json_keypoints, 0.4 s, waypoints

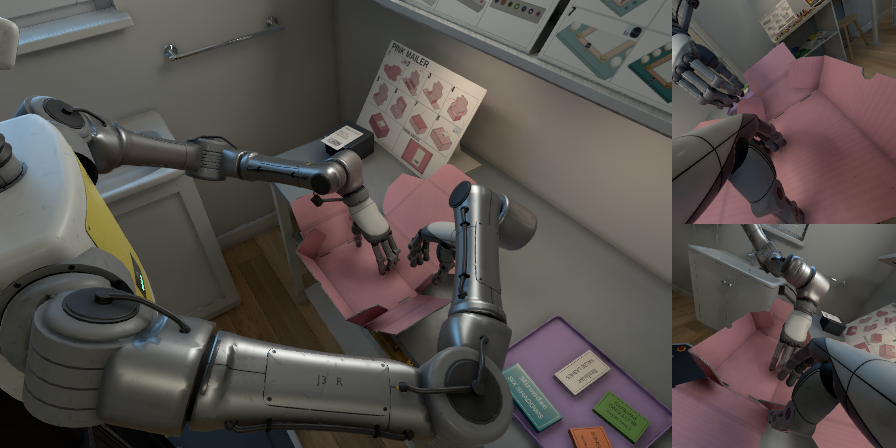R 626 -133 914, -22 0 -97, 0 100 0, 42, tips 14 22 134, 25 80 135, 6 80 135, -11 81 131. L 596 34 817, 1 -1 -100, -12 99 -1, 89, tips 10 2 134, 25 -104 136, 7 -103 134, -11 -105 131. Base. Camera 212 -545 1637, 32 63 -71, 86 -51 -7
{"right": {"points": [653.2, -133.1, 1030.6, 626.6, -163.9, 913.5, 626.4, -101.7, 913.7], "thumb": [13.9, 21.8, 133.9], "index": [24.8, 80.3, 135.4], "middle": [6.4, 80.0, 135.1], "ring": [-11.4, 80.8, 131.5]}, "left": {"points": [594.4, 34.6, 937.3, 589.2, 88.0, 816.9, 602.6, -20.2, 817.7], "thumb": [10.0, 1.7, 134.2], "index": [24.9, -103.8, 135.8], "middle": [6.8, -103.2, 134.4], "ring": [-11.3, -105.2, 131.2]}, "base": [0.0, 0.0, 0.000]}

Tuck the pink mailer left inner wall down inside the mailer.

{"right": {"points": [646.5, -133.5, 999.5, 620.9, -164.2, 882.1, 620.8, -101.7, 882.4], "thumb": [13.9, 21.0, 134.0], "index": [24.5, 80.4, 135.6], "middle": [6.4, 79.6, 135.5], "ring": [-11.5, 80.6, 131.4]}, "left": {"points": [594.8, 35.6, 928.7, 588.0, 89.7, 808.7, 601.4, -18.3, 808.6], "thumb": [10.1, 2.3, 134.1], "index": [24.7, -102.2, 136.0], "middle": [6.7, -104.4, 135.8], "ring": [-11.3, -105.4, 131.3]}, "base": [-0.3, 0.2, 0.000]}
